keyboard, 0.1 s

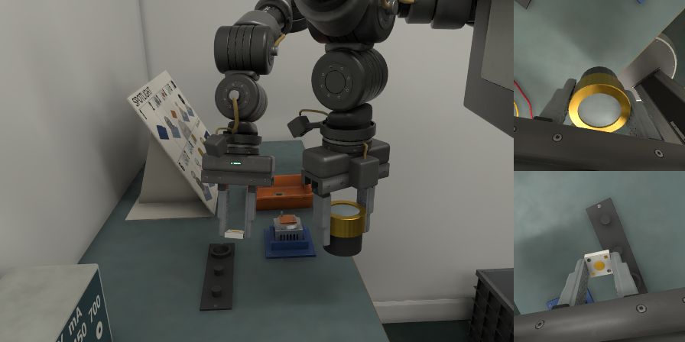R -45 328 611, -8 95 -31, -99 -3 16, 30. L 110 288 529, 0 100 1, 88 0 48, 59. Base. Camera 414, -1 35 94, 100 3 0

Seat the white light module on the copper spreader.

R> d15 r3 w17 i3 q2 x30 L> x10
